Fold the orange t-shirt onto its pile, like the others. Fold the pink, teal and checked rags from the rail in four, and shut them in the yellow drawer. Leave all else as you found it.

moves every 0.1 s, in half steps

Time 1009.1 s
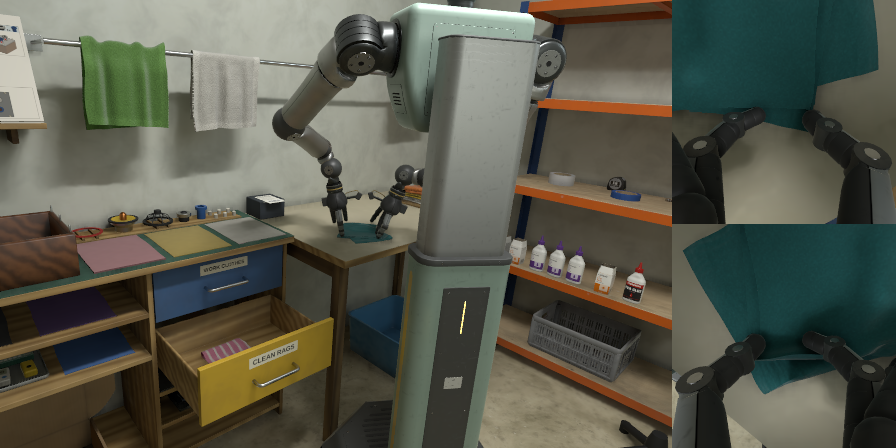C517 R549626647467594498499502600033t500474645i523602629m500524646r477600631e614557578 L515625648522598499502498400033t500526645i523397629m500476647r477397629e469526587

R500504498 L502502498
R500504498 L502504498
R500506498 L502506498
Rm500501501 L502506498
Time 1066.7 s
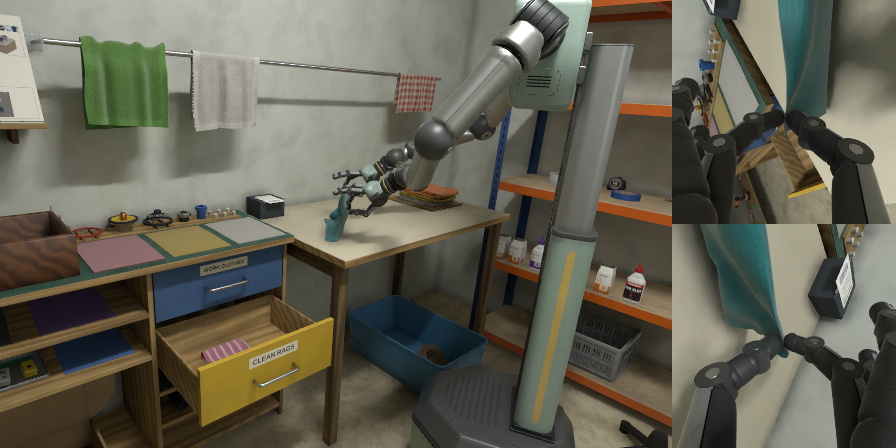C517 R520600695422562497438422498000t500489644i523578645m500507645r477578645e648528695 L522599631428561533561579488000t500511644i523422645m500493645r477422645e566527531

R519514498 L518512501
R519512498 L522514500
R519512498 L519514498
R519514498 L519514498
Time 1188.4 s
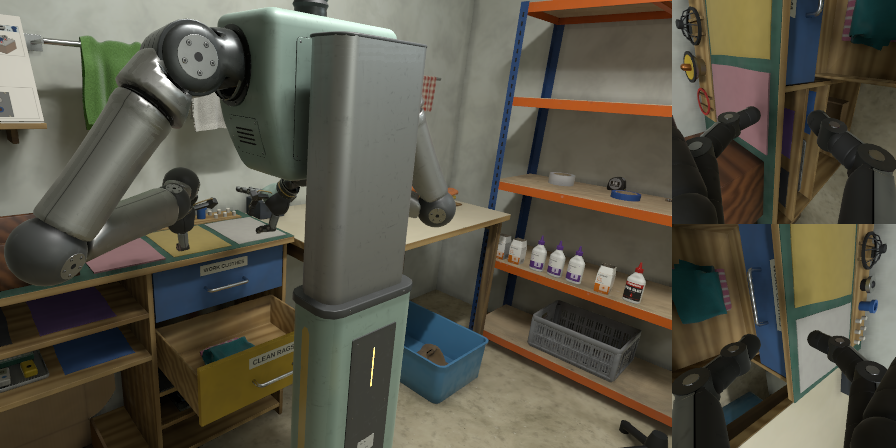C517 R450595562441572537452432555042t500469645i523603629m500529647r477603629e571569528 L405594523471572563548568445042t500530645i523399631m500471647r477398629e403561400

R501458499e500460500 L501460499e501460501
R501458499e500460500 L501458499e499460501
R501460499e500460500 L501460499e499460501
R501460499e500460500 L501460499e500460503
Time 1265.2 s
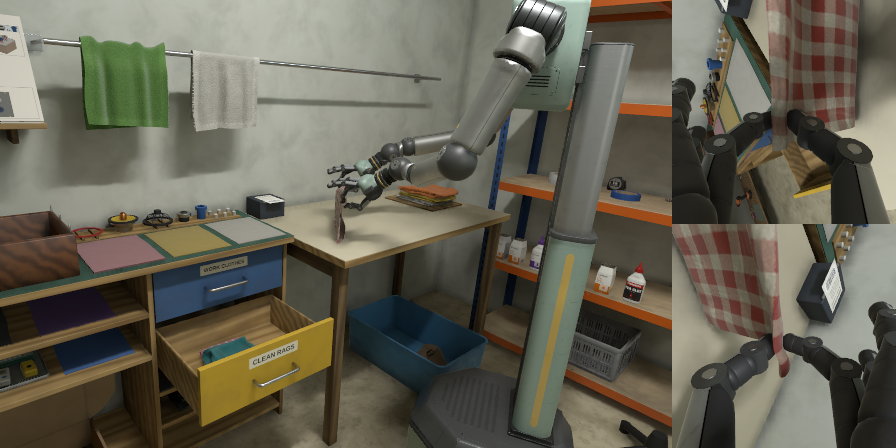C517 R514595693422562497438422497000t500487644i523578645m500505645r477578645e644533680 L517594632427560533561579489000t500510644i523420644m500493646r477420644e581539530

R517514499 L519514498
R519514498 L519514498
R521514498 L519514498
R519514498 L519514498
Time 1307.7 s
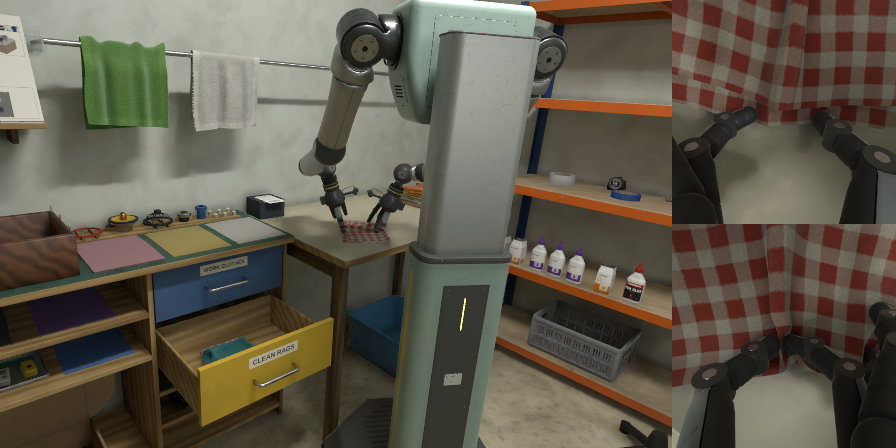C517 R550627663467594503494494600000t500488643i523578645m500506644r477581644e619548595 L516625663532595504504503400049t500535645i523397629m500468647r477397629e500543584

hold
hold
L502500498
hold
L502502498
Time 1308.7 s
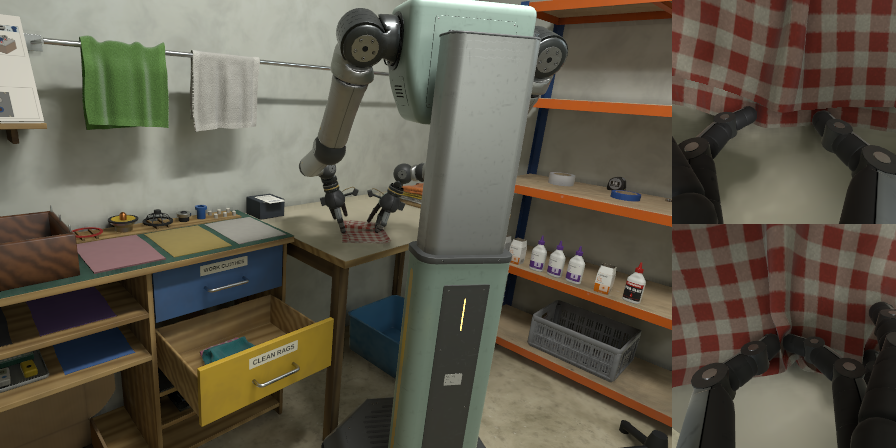C517 R550627662467594504494494600000t500488643i523578645m500506644r477581644e619548595 L517626663532595503504502400049t500535645i523397629m500468647r477397629e500542584

hold
hold
L503502496t500497500m500502500
Lt500495500i500501501m500507499r500501501
L503504494t500489498i500506505m500517496r500506505
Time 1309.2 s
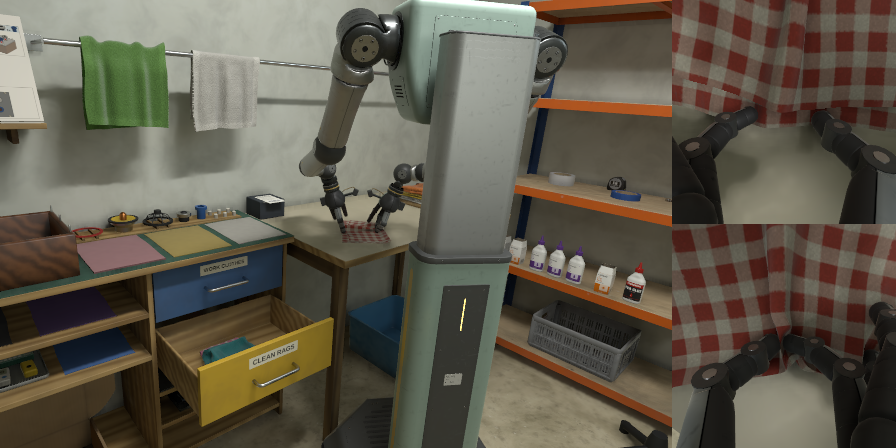C517 R550627662467594504494494600000t500488643i523578645m500506644r477581644e619548595 L517626663532595503504502400048t500534645i523397629m500469647r477397629e500542584

L503504494t500482496m500526492
L503502494t500481495i500506505m500523492r500506505
L503502494500500500500t500484496i500506505m500515495r500506505
L501500494498500500500t500492500i500506505m500504501r500506505
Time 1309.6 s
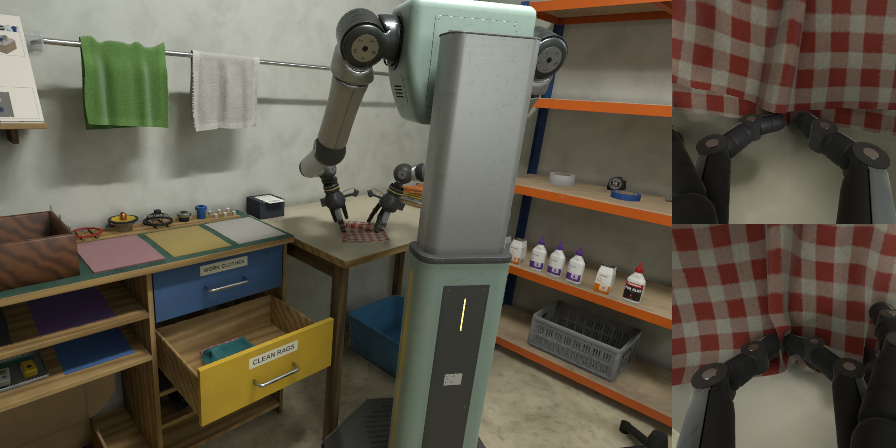C517 R550627662467594503494494600000t500488643i523578645m500506644r477581644e619548595 L517626662532595503504502400003t500517641i523404635m500496639r477404635e500543583

L501500496496500499500t500509504i500493494m500480508r500493494
L502498498496500501500t500514504i500493494m500477507r500493494
R502498498500500500500 L502498498502500500500t500514504m500480505r500493493
Lt500511502i500496497m500484503r500496496
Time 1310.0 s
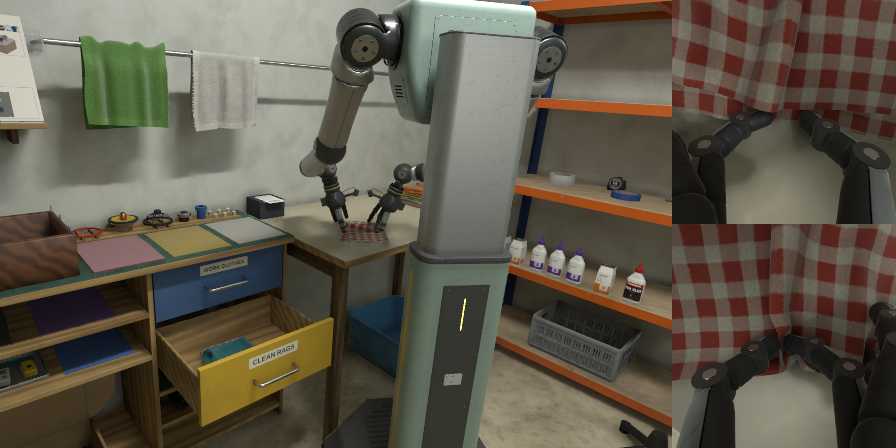C517 R550627662467594503494494600000t500488643i523578645m500506644r477581644e619549594 L517626662532595502504501400025t500524644i523400631m500481645r477402633e500542584

R500500500 Lm500487503r500497498
Lt500507501m500489502
Lt500506501m500491502r500496496
Rm500483491
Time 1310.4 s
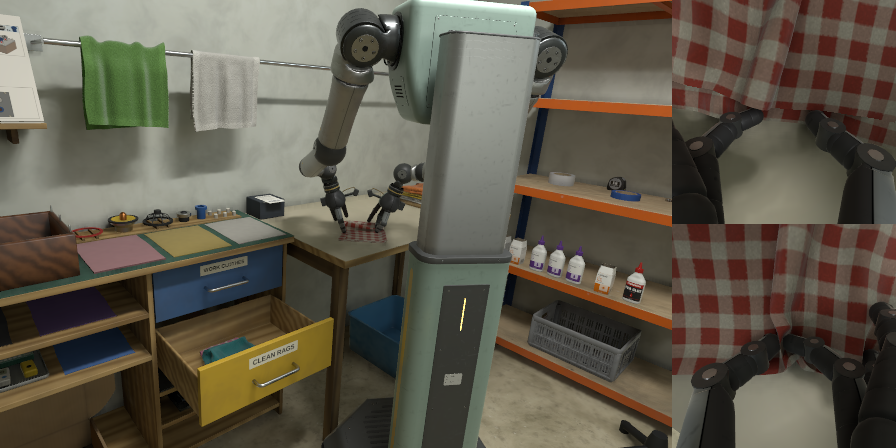C517 R550627663467594504494494600000t500488643i523578645m500506644r477580644e619548594 L517626662533594503504501400038t500529645i523399630m500474646r477400631e500543583

Rt500508497i500499500m500490496
Rt500506498m500492497 Lt500503501
Rt500508497m500490496 Lt500502501m500493502
R500498498t500510496i500501500m500487494 L499504496504500501500
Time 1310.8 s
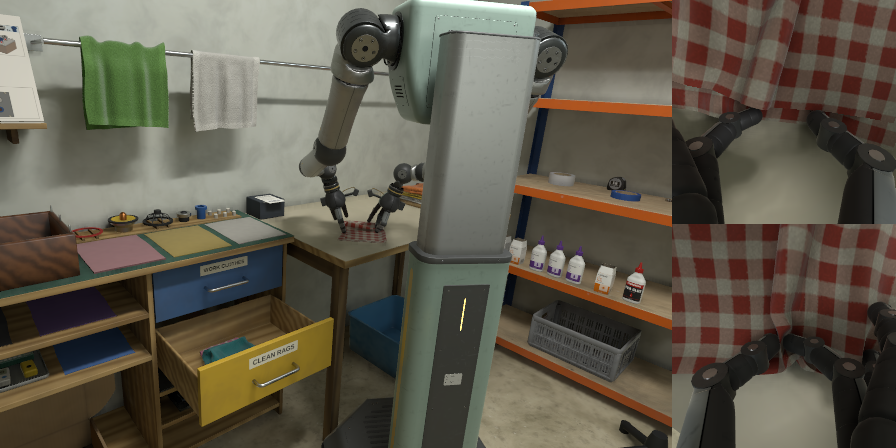C517 R550627663467594504494494600000t500488644i523577645m500506644r477580645e619548595 L517625662533594503504502400040t500530645i523399631m500472646r477398629e500543583

R500498498502500500500t500512495m500484492 L499502494510500502500
R500498498m500485493 L497502491512498502500t500500501
R500496498502500500500t500506498i500499501m500492497r500499500 L497504493512498500500m500500501
R500496498t500505498m500494498 L497504493512500500500t500500501m500505499
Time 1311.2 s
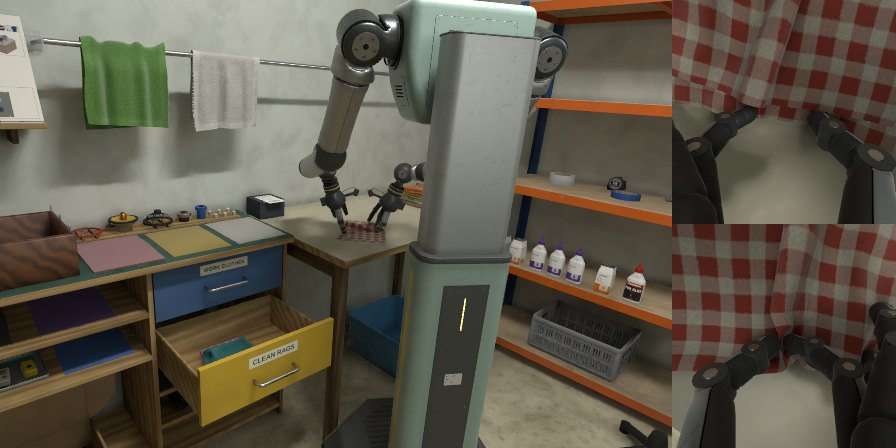C517 R550627662467594505494493600000t500488644i523578645m500506644r477579645e619549594 L517625662532594511505510401045t500530645i523399631m500468648r477398629e500546578

R500498498502500498500i500499500r500499500 L497506491510500502500t500499501m500506499
R500498500t500506498r500499500 L497506491508500501500t500499500
R500496500502500500500m500493497 L498506489506500501500t500499500i500498498m500503499
Ri500501500 L498506487
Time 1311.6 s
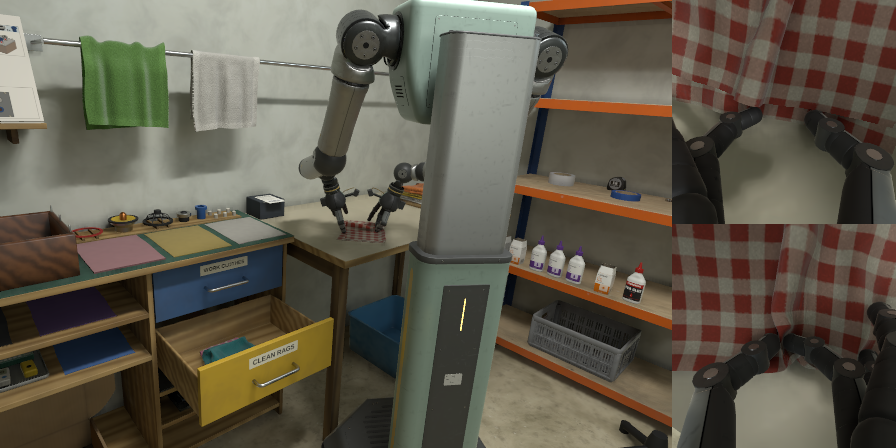C517 R550626663467594506494491599000t500488644i523577645m500506644r477577645e620549593 L517625661532594515505514401036t500527645i523399631m500473647r477398629e500548573

L500506486504502501500
R500498498 L501506484506502501500
R500496498502500500500 L501504484
L501504482504500501500t500505501
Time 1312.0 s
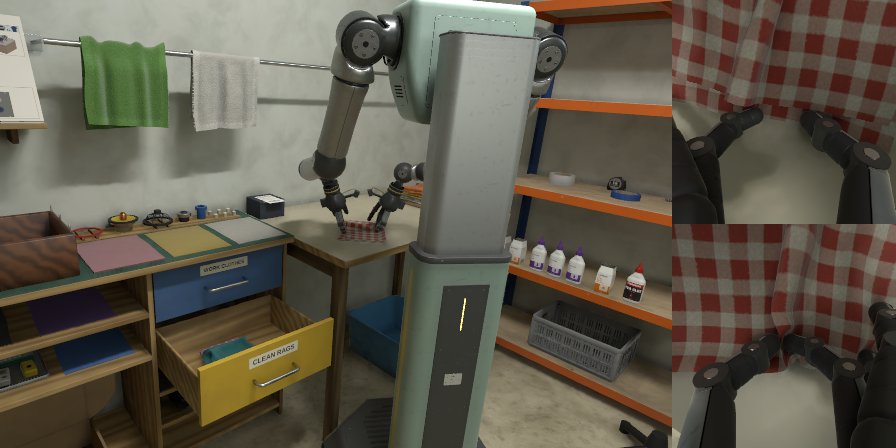C517 R550626663467594507494491599000t500488644i523578645m500507644r477577645e620549593 L517625659532593517504517402032t500523644i523399631m500474646r477398629e500550569

R500496498 L501504484t500506502
R500494498 L498504486504500501500t500507502
R502492498502500500500 L498502489t500508502
R502490498 L495500491502500500500t500509502
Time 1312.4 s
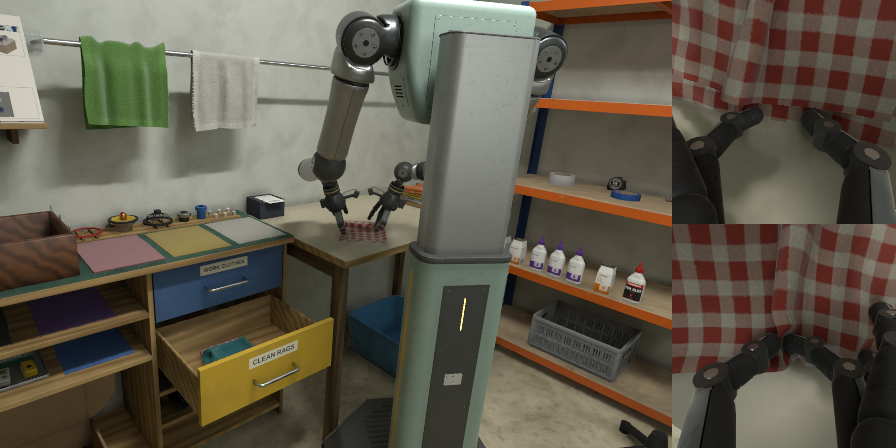C517 R550625663467594507494490599000t500488644i523578645m500507644r477577645e620550592 L516624657531593520505519402033t500524644i523399631m500474646r477398629e500551566

R500486498502500500500 L493498493502500500500t500509502
R500482498504500501500 L493494493504500501500t500508501
R502482498 L493492495
R502484498 L492490497
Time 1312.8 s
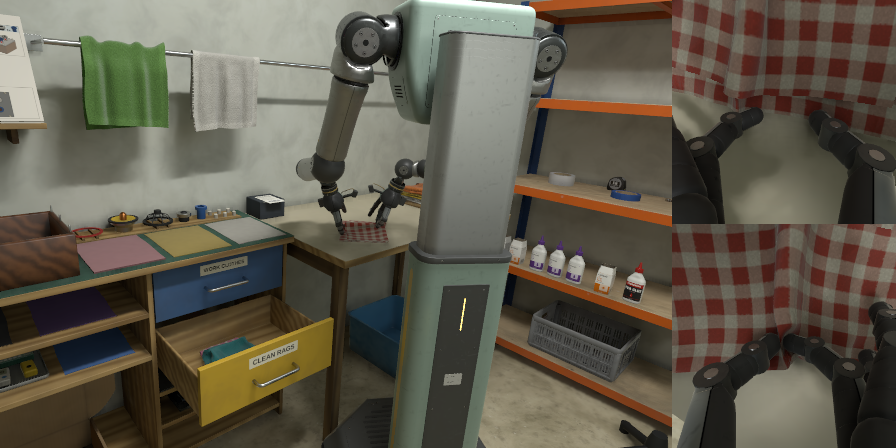C517 R550622662467594509494488599000t500488644i523578645m500507644r477577645e621551591 L514623656531593521504521402041t500532646i523399631m500474646r477398629e500552564

R500486498502500500500 L492486501500500500500t500499500
R500486498 L491486503498500500500t500496499
R502488498502500500500 L493486503t500495499
R502490498 L493486503498500500500
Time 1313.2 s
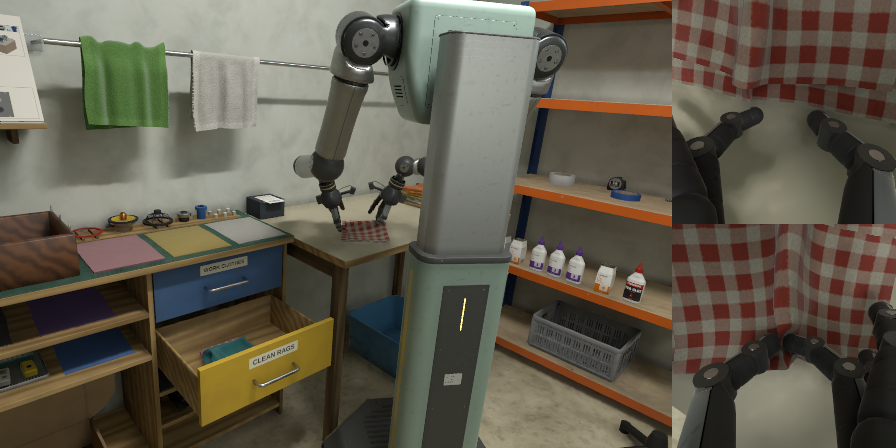C517 R550619663467594510494487599000t500488644i523578645m500507644r477577645e621551590 L512621657531593521504520402038t500529645i523399631m500474646r477398629e499551565

R502490498502500500500 L493488503
L498492502
hold
hold
L500498498
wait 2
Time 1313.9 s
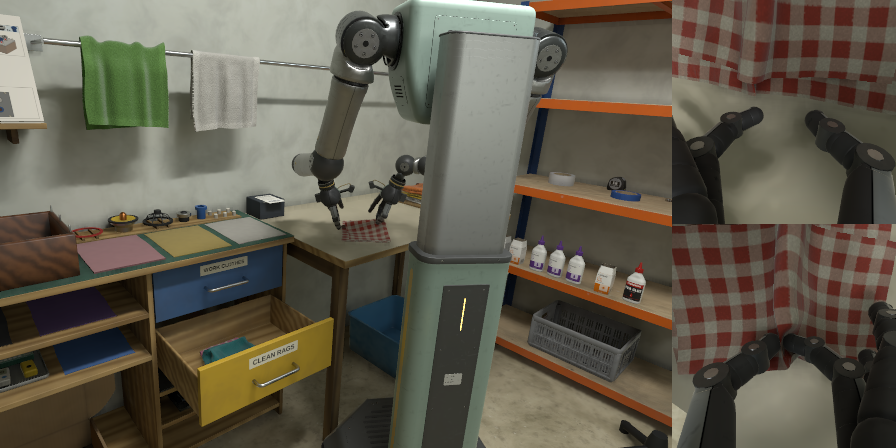C517 R550618663466594511494486599000t500488644i523578645m500507644r477577645e621551589 L511620657532593520505520402037t500528645i523399631m500474646r477398629e499551567

hold
L500498498
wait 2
L505498509496502501500t500501500m500498500
L509498520492502501500t500502500
L512500524490502500500t500504500m500496500
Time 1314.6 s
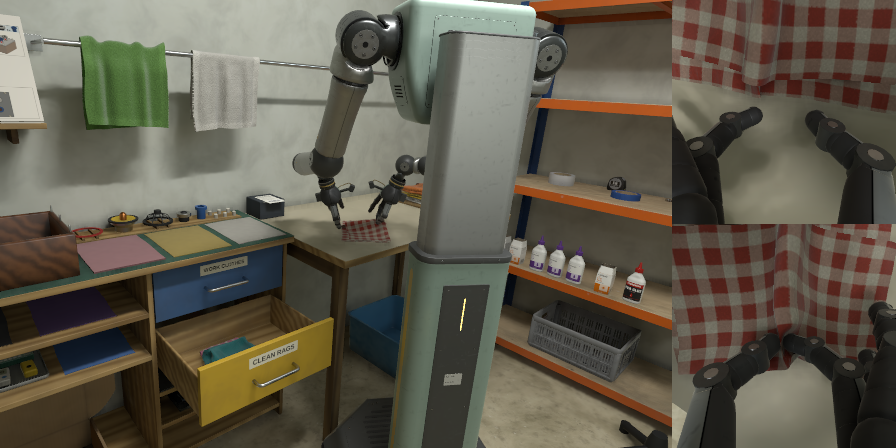C517 R550618662466594511494486599000t500488644i523578645m500507644r477577645e621551589 L512620660532593517504517402038t500529645i523399631m500473646r477398629e499549571

L511500520492502501500t500502500m500498500
L509498516492502499500t500504500m500496500
L510498512492502499500t500502500m500498500
L510498510494502501500t500503500m500497500
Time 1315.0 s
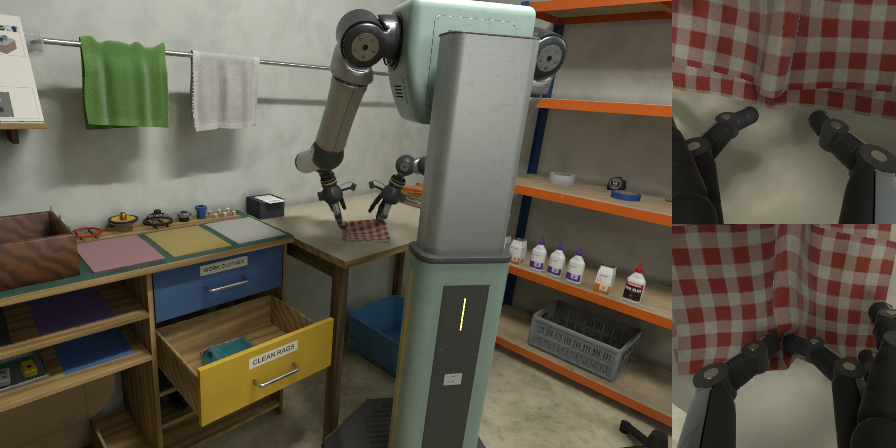C517 R550618663466594511494486599000t500488644i523578645m500507644r477577645e621551589 L514620664533594510502510401045t500532645i523399631m500469646r477398629e499545580

L511500508496500501500
L511502508t500502500
L511504506498500500500
L510506504496500499500
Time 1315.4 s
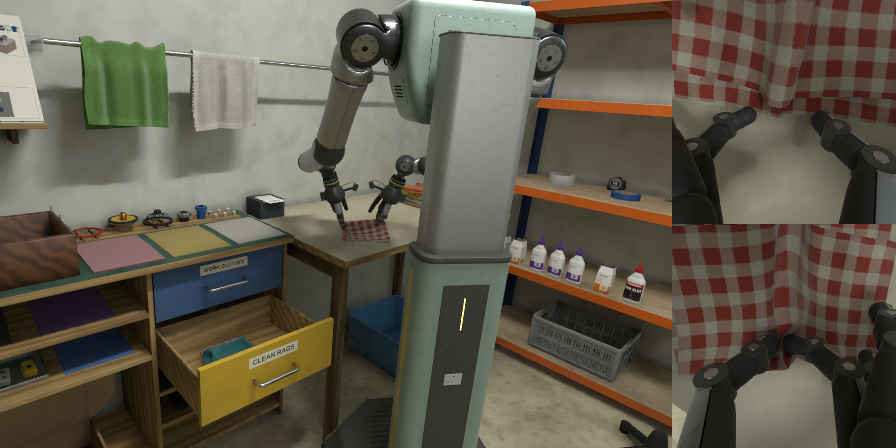C517 R550618663466594511494486599000t500488644i523578645m500507644r477577645e621551589 L516621666532594508502508400048t500534645i523399631m500468646r477398629e499543583

L506506501
L504504501498500502500
L502504498
L502504498
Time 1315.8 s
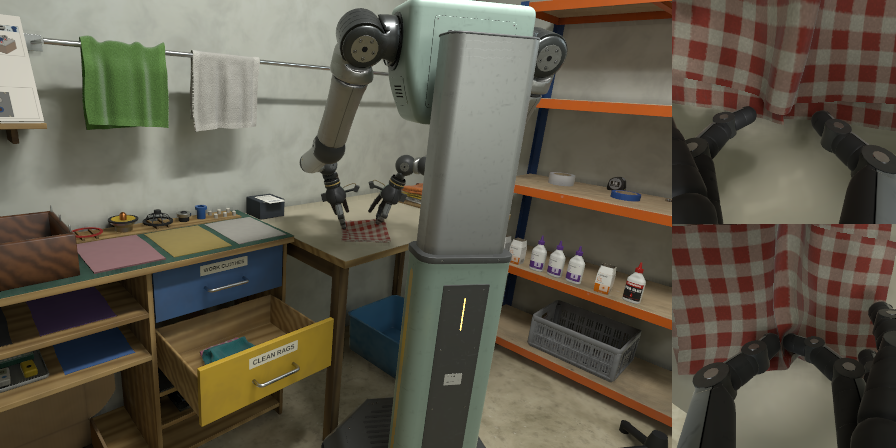C517 R550618663466594511494486599000t500488644i523578645m500507644r477577645e621551589 L517622666532595506502505400049t500534645i523399631m500468646r477398629e500542585

L500506498
L500506500500500500500
L500506498
L500504498
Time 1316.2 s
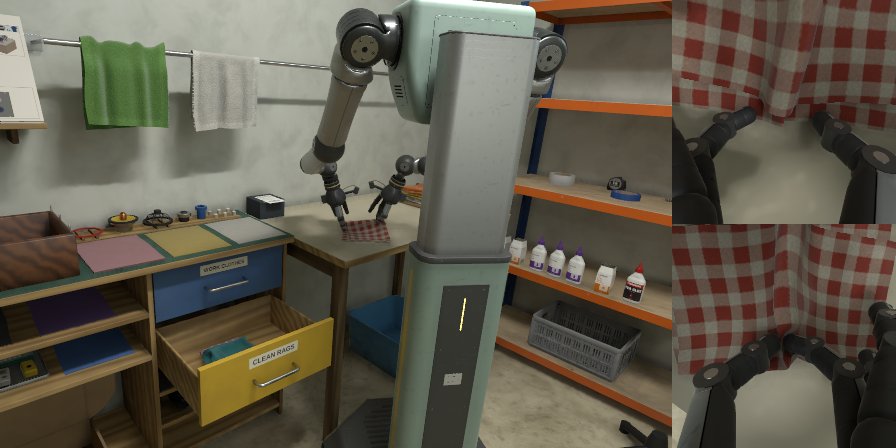C517 R550618663466594511494486599000t500488644i523578645m500507644r477577645e621551589 L517624666532595505502505400049t500534645i523399631m500468646r477398629e499541586

hold
L502496498500500500500
L502496498
hold
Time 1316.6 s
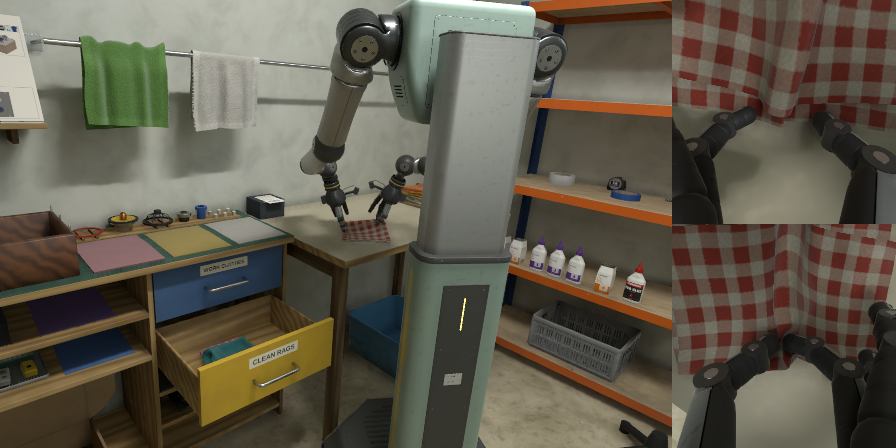C517 R550618663466594511494486599000t500488644i523578645m500507644r477577645e621551589 L517625666532595505502505400049t500534645i523399631m500468646r477398629e499541586

L505498497498500500500
L507500495
L509500494498500500500
L509500494496500499500
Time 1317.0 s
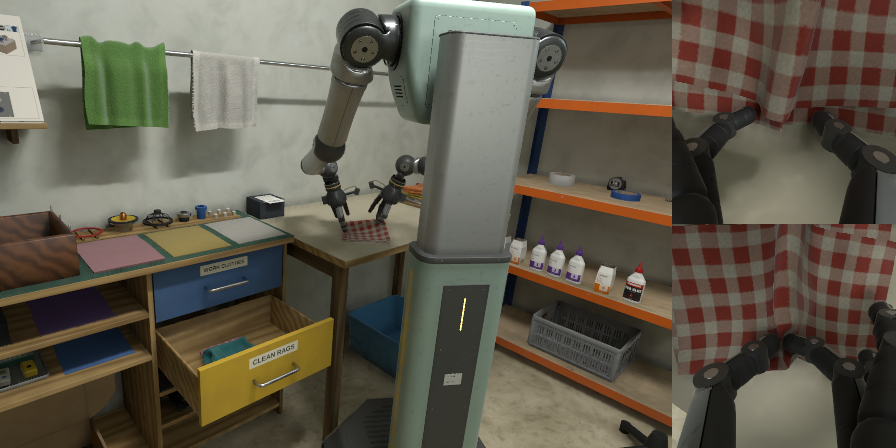C517 R550618663466594511494486599000t500488644i523578645m500507644r477577645e621551589 L518625666532595504502504400049t500534645i523399631m500468646r477398629e500541586

hold
hold
hold
L501498496
L501500496
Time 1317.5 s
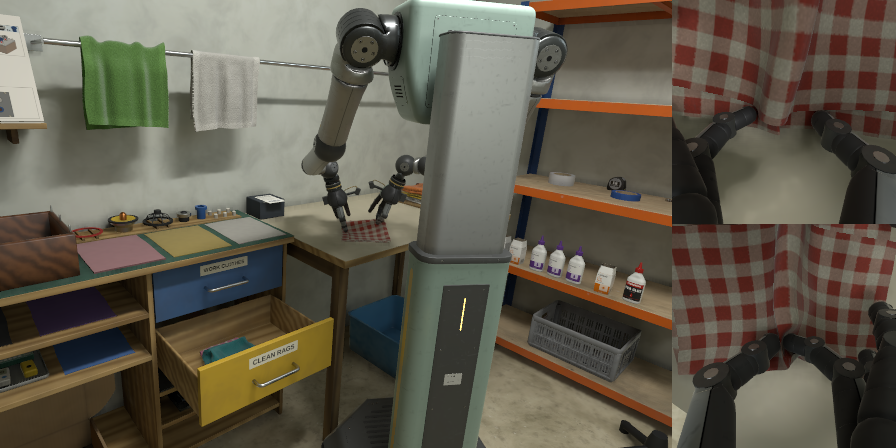C517 R550618663466594511494486599000t500488644i523578645m500507644r477577645e621551589 L519625666533595503502502400049t500534645i523399631m500468646r477398629e500540587

L503502496
L502502498
hold
L502502498
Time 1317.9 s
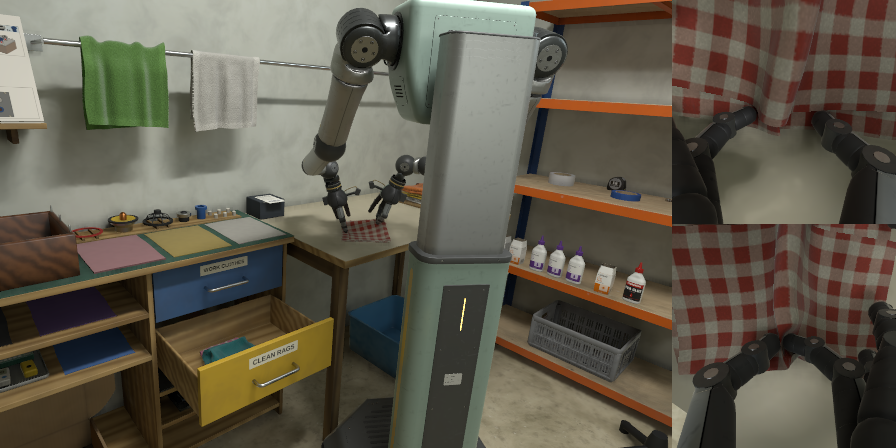C517 R550618662466594511494486599000t500488644i523578645m500507644r477577645e621551589 L519626666532595502502502400049t500534645i523399631m500468646r477398629e500540587

L503502496t500499500i500498498m500501500
L503502494t500492499i500500499m500511498r500502502
L503500492t500486497i500503502m500521495r500505504
L503500492t500481496i500506504m500526492r500506505
L501500492t500482496i500505504m500521493r500506505
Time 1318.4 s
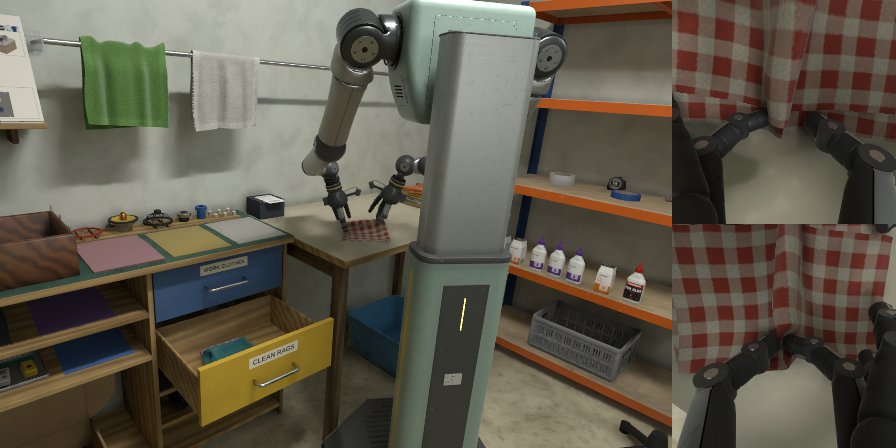C517 R550618663466594511494486599000t500488644i523578645m500507644r477577645e621551589 L519626665533595502502502400021t500524643i523406636m500486642r477402632e500541587

L501500494502500500500t500489498i500504503m500509498r500506505
L501500494t500496500i500501500m500501501r500504503
L501498494502500500500t500504502i500496497m500491505r500498499
L501498494t500508503i500492494m500486506r500493494
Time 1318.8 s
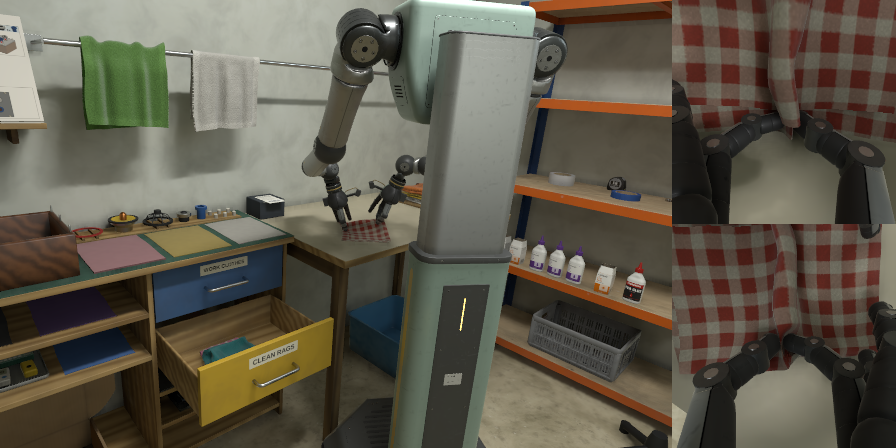C517 R550618663466594511494486599000t500488644i523578645m500507644r477577645e621551589 L519626664532595503502503400003t500515641i523411640m500494640r477406636e500542585

L501500492t500509503i500491493m500485505r500492493
L501500492502500500500t500507503m500491503
L501502492t500507503r500496496
L504504490t500505502i500492493r500495496
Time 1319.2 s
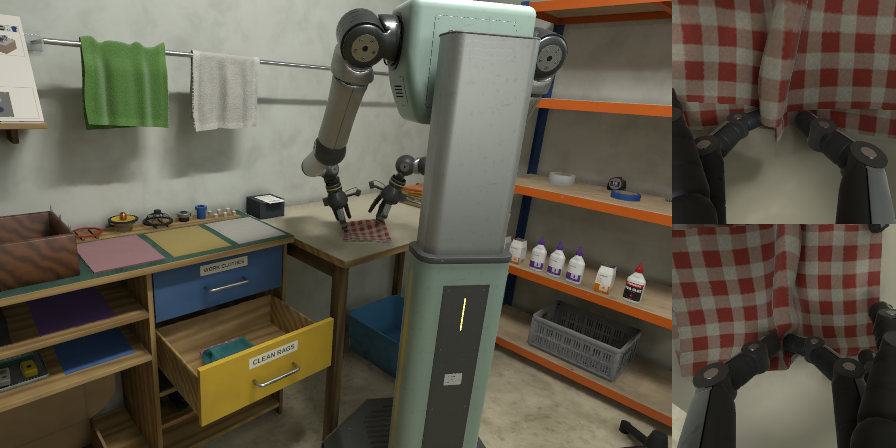C517 R550618663466594511494486599000t500488644i523578645m500507644r477577645e621551589 L519626664532595505502504400022t500519643i523406636m500479646r477402633e500543583

L502504490t500498500i500493494m500509497r500497497
L502502488t500492498i500497497m500519493r500500499
L502502488502500500500t500487496i500502501m500525490r500504503
Lt500488496i500504503r500505504
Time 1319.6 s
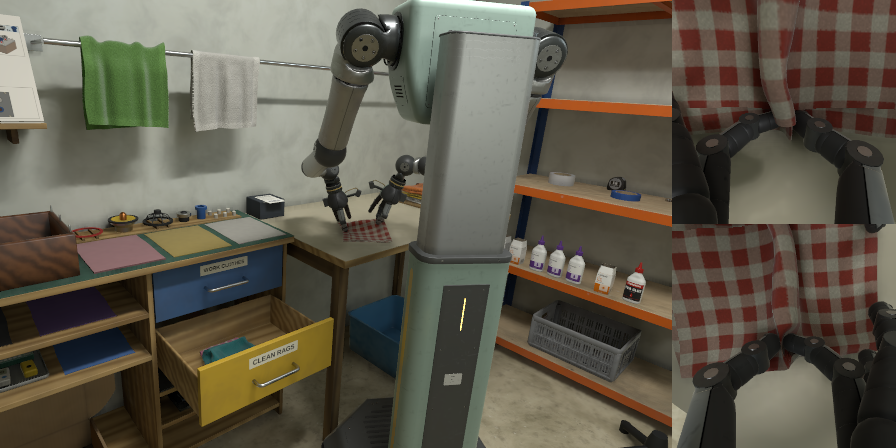C517 R550618663466594511494486599000t500488644i523578645m500507644r477577645e621551589 L519626662532595504502504400006t500515642i523404635m500491642r477404635e500544582

L501500494t500489497i500503503m500513495r500504503
L501502494i500502501r500503502
L501502494i500501501m500514494
L501502492502500498500t500489496i500503502m500515493r500501500
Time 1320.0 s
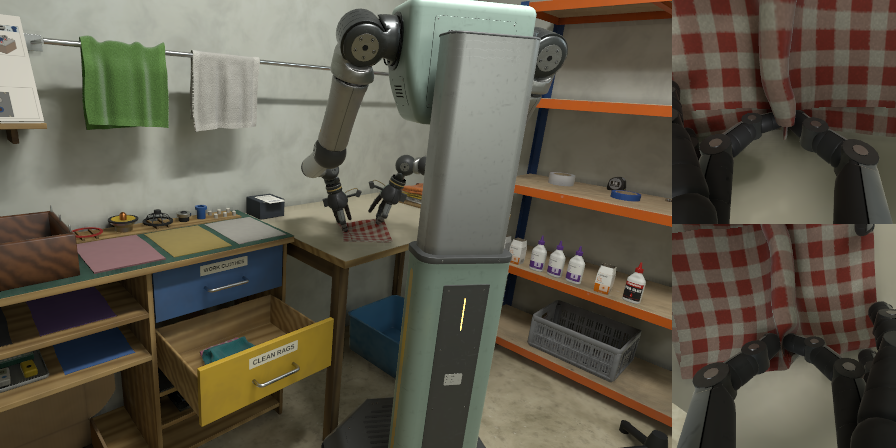C517 R550618663466594511494486599000t500488644i523578645m500507644r477577645e621551589 L519626662532595506502505400001t500512642i523410639m500493642r477412641e500544581

Li500505503m500516493
L504502490502500500500i500503502
L504502490t500489495i500502501
L501502492502500500500i500502501m500517492
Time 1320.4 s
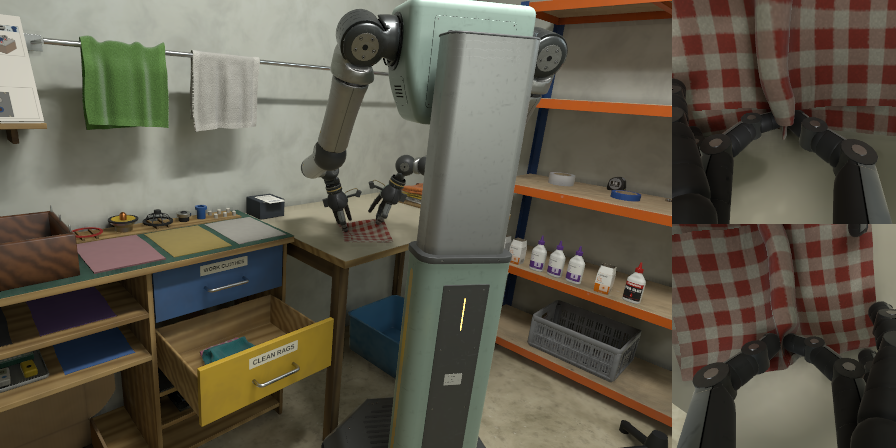C517 R550618663466594511494486599000t500488644i523578645m500507644r477577645e621551589 L519626661532594507502507400001t500511643i523414641m500493643r477416643e500546579

L501504494i500501500
Li500502501
L501502494i500502501
Li500503502
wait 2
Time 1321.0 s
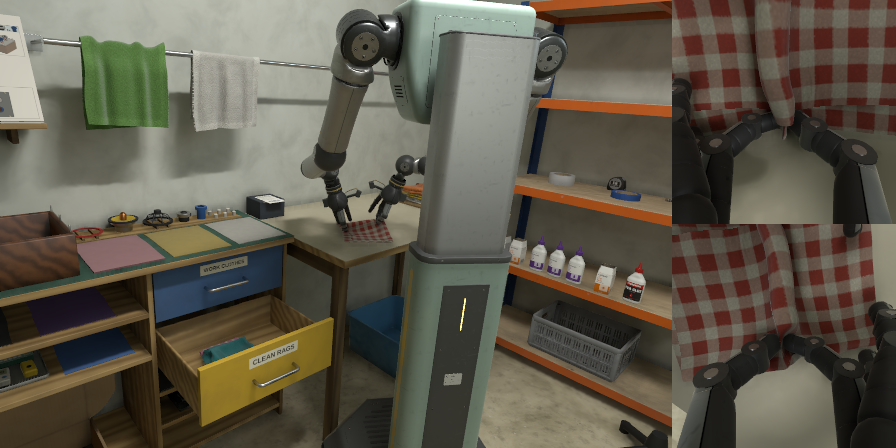C517 R550618663466594511494486599000t500488644i523578645m500507644r477577645e621551589 L519626661532594508502508400001t500511643i523418644m500493643r477416643e500546578

Li500500499
Li500499499
Li500500499
Li500503501
L503500494502500500500
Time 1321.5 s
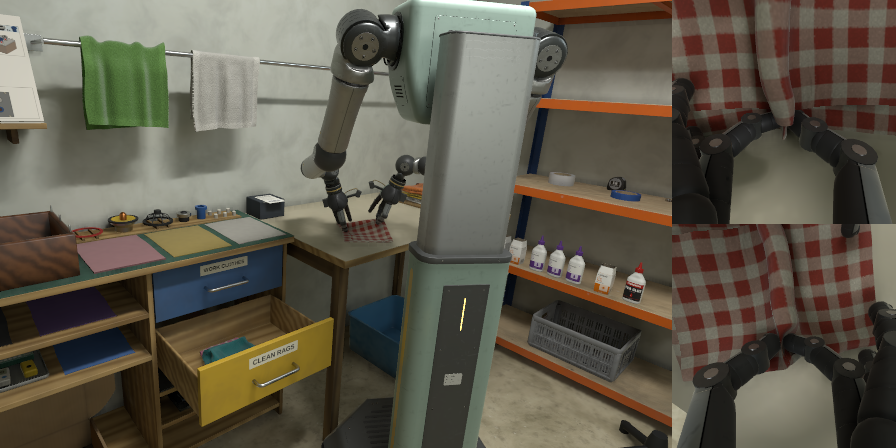C517 R550618663466594511494486599000t500488644i523578645m500507644r477577645e621551589 L519626661532594508502508400001t500511643i523420644m500493643r477416643e500546578

R500496498504500499500 L501496492506500501500i500503501
R500492498506500499500 L501490492508500499500t500488495i500502501
R503490496508500501500 L501482494510498500500
R503490496508502501500 L501478496512498500500t500493497i500501501m500510496r500496497
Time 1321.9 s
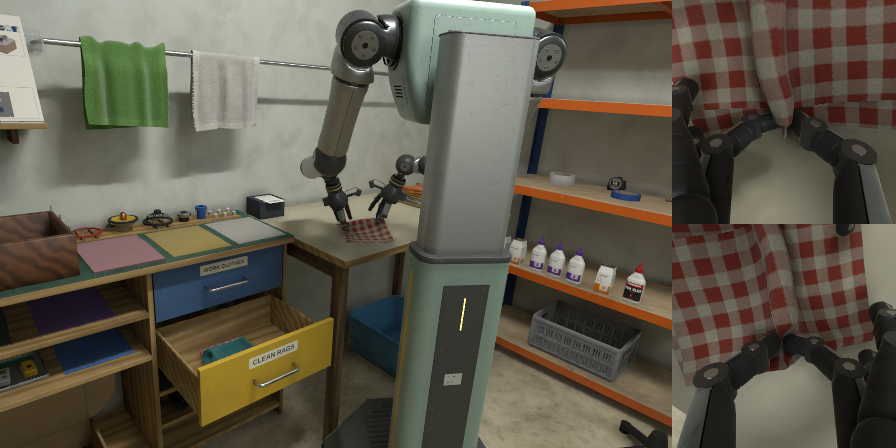C517 R550617662466593515494482598000t500488644i523578645m500507644r477577645e623552588 L519623660532594515503514401001t500511643i523422645m500493643r477416643e501549573

R502488498508502501500 L501478496512498500500t500497499m500504499
R500486498508500501500 L499478496512498500500m500505499
R501488496508500501500 L499480496512498500500t500496499r500495497
R502486498508500499500 L501480496512498500500
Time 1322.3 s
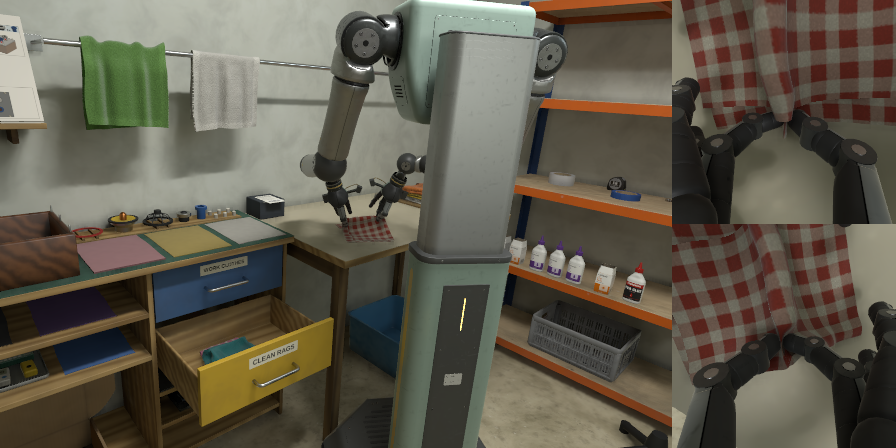C517 R550615662466592521495476597000t500488644i523578645m500507644r477577645e627553586 L519619659532592523505523403002t500512644i523423646m500493644r477416643e501551566

R501484496508500499500 L501478496512500500500
R502482498510500502500 L501478496510500500500t500495498m500506498
R503484496510500502500 L501478496510500500500
R503482496510500500500 L502476498510500500500
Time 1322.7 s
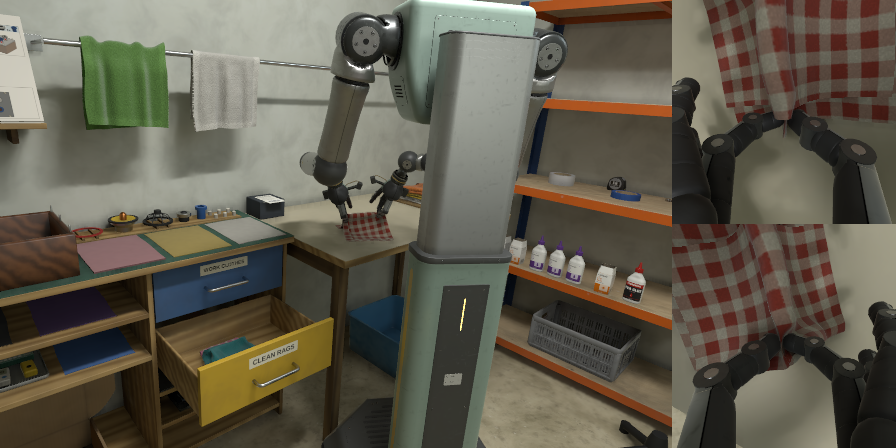C517 R550612662465590526495470595000t500488644i523578645m500507644r477577645e631553584 L518615659532590530505530405002t500512644i523423646m500493644r477413641e501553560

R501480496510500500500 L502478498510500500500
R500480498510500502500 L502478498508500499500
R503480496510500502500 L501478496508500499500
R503478496510500500500 L501478496510500500500
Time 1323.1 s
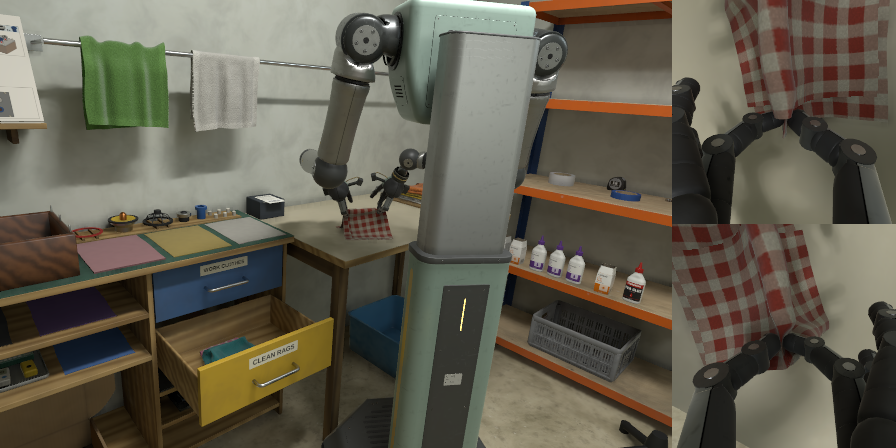C517 R550607662465588533495463593000t500488644i523578645m500507645r477577645e635554583 L519610659532587537505537407002t500512644i523423646m500493644r477413641e501554556

R501478496510500500500 L501476496510500500500
R501478496510500502500 L500476498510500500500
R501478494508500501500 L500478498510500500500
R503480494508500499500 L500478498508500501500
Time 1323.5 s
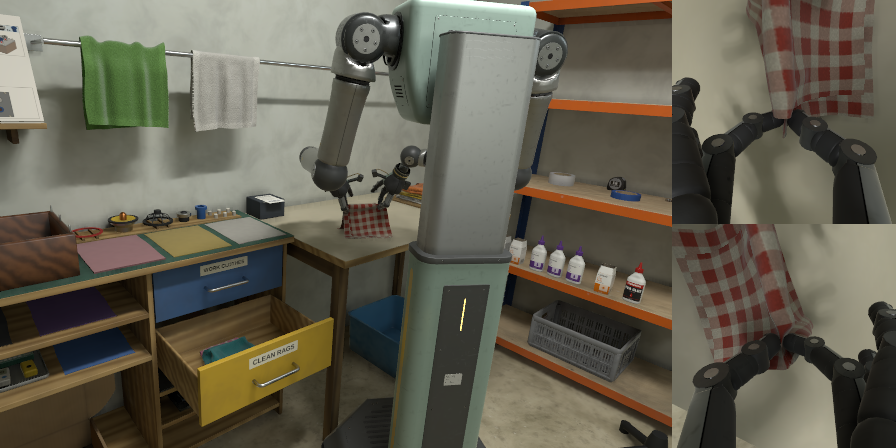C517 R550602661465585539495457590000t500488644i523578645m500507645r477577645e640553583 L518605659532584543505544410002t500512644i523423646m500493644r477413641e501555552

R501480494 L501478496506500501500
R503480496506500501500 L501478496506502499500
R501480494506500501500 L501480496506502499500
R501480492506500501500 L501478494506500501500
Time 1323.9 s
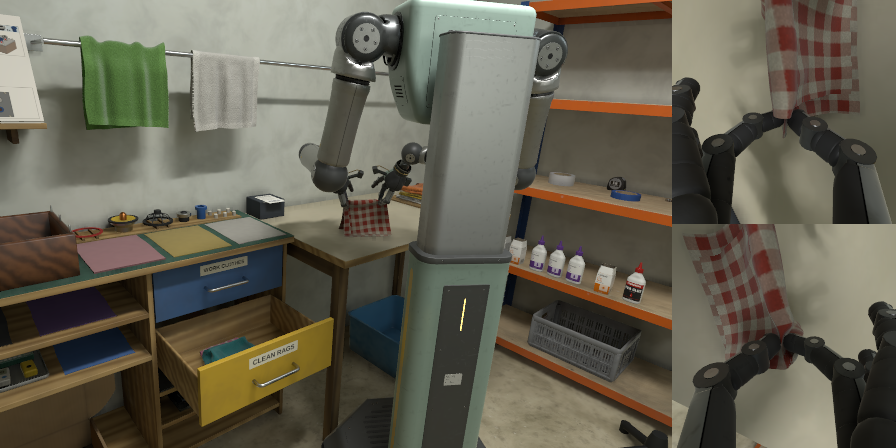C517 R550599661465583542495453588000t500489644i523578645m500507645r477577645e643553583 L518601658532583546505547412002t500512644i523423646m500493644r477413641e501555550

R501480492506500501500 L503478492504500501500
R501478492506500501500 L503478492504500501500
R501478494506500501500 L501478492506500501500
R501480494506500499500 L501478492506500499500
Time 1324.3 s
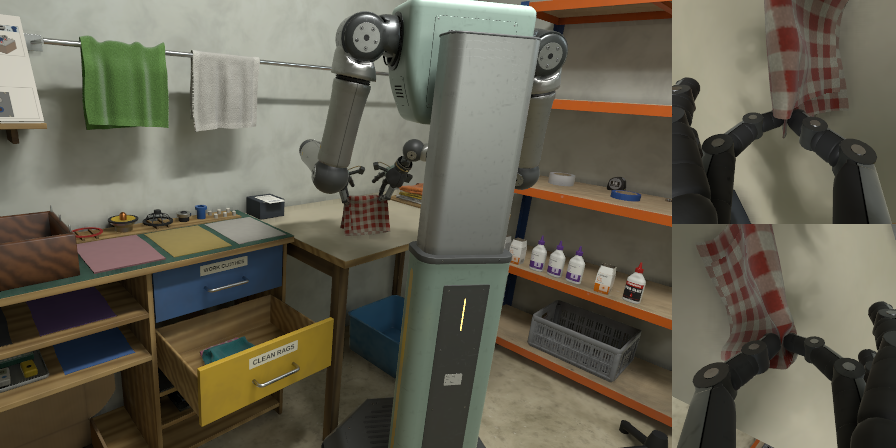C517 R550594659464581546495449586000t500489644i523578645m500507645r477577645e646553584 L518596657531581550504551414002t500512644i523423646m500493644r477413641e502556547

R502480490504500499500e514494511 L501480492506500499500
R502478490504500501500e512494510 L501480492506500501500
R501478492506500501500e513496508 L502478490504500501500
R501478492506500501500 L504478490504500501500
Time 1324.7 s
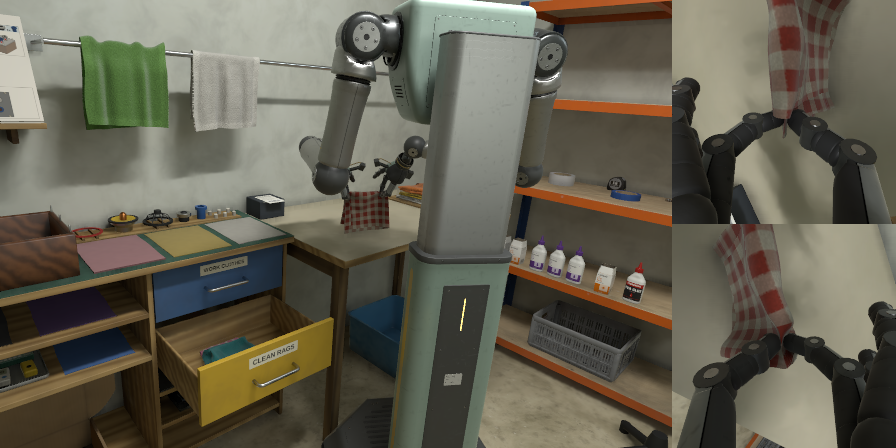C517 R550590658464579549495446584000t500489644i523578645m500507645r477577645e649551586 L519592655531579553505554416002t500512644i523423646m500493644r477413641e502556545

R502478490506500501500 L504480489506500501500
R502480490506500499500 L502480490506500499500
R502482490 L502480490504500499500
R499484492504500501500 L501484492504500501500
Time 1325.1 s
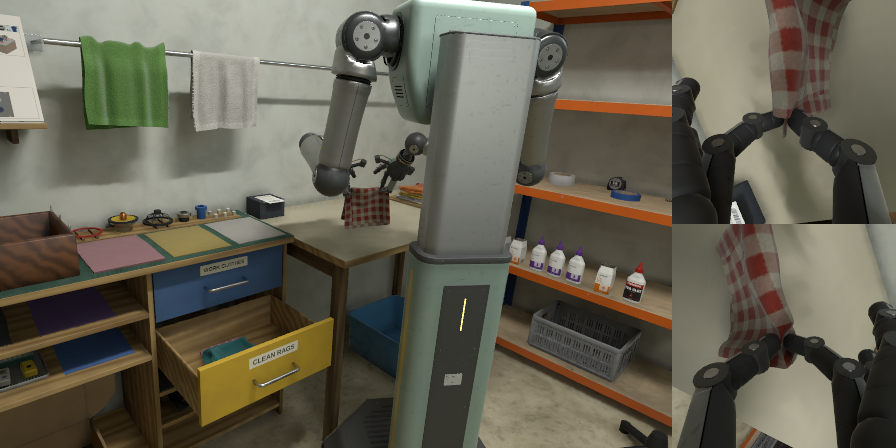C517 R551586656464578552495443582000t500489644i523578645m500507645r477577645e652550587 L519588654531577556505557418002t500512644i523423646m500493644r477413641e502556542

R501488494 L501488492
R501492496502500500500 L501492494502500500500
R501496496
hold
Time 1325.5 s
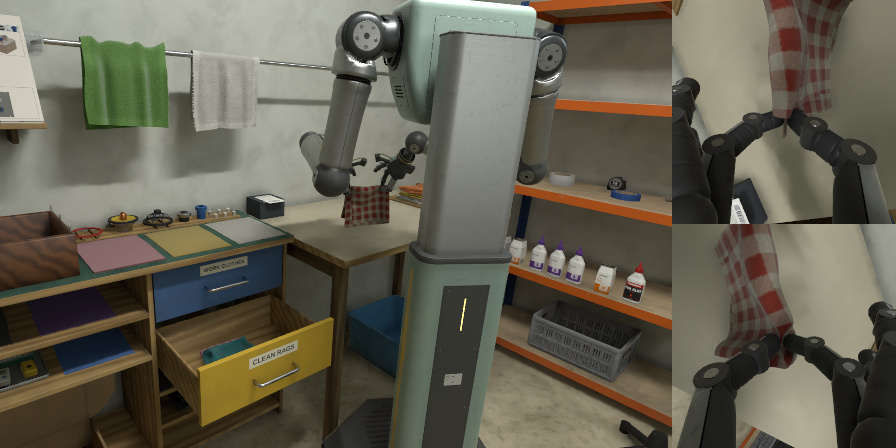C517 R551585656464577553495442581000t500489644i523578645m500507645r477577645e653550588 L519587653531576557505558419002t500512644i523423646m500493644r477413641e503556541

hold
hold
hold
R500498498
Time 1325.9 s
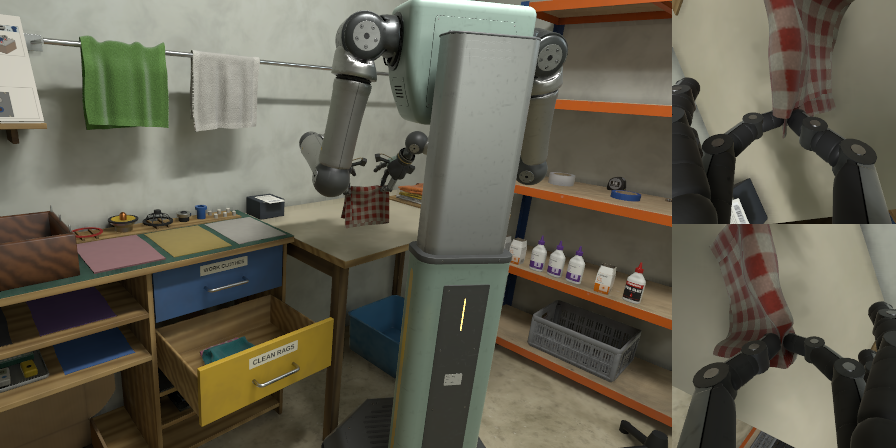C517 R551585656464577553495442581000t500489644i523578645m500507645r477577645e653550588 L519587653531576557505558419002t500512644i523423646m500493644r477413641e503556541

R498498498
hold
hold
hold
